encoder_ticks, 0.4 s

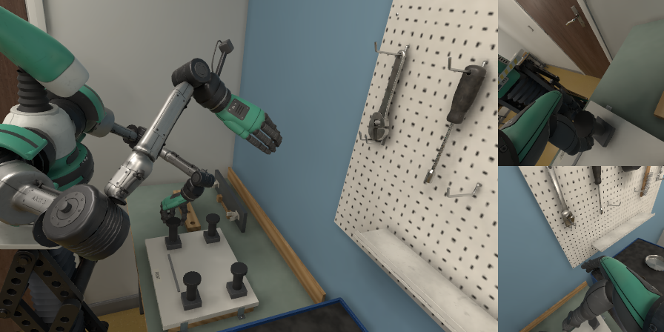R joints 95 46 -57 104 -114 86 -73, 535 -110 575, 34 66 -67, 82 -56 -13, 96, tips 15 -12 123, 21 106 124, 4 106 125, -13 107 122, -28 104 102. L joints 48 37 -67 95 83 -116 -135, 326 163 108, 0 -2 -100, 97 -23 0, 32, tips 15 -13 125, 15 -76 125, 6 -45 63, -10 -43 56, -22 -42 51. Torso joints 448. Base. Camera 384 -870 852, 17 88 -44, 98 -13 11
3124,2567,1400,3230,756,3021,1216,96,15,-12,123,21,106,124,4,106,125,-13,107,122,-28,104,102,2599,2466,1283,3135,2997,733,507,32,15,-13,125,15,-76,125,6,-45,63,-10,-43,56,-22,-42,51,448,0,0,2048

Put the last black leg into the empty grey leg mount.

3124,2566,1400,3230,757,3021,1216,96,15,-12,123,21,106,124,4,106,125,-13,107,122,-28,104,102,2562,2490,1343,3123,3043,790,652,36,15,-11,125,16,-79,126,6,-45,63,-10,-43,56,-21,-42,51,448,0,0,2048
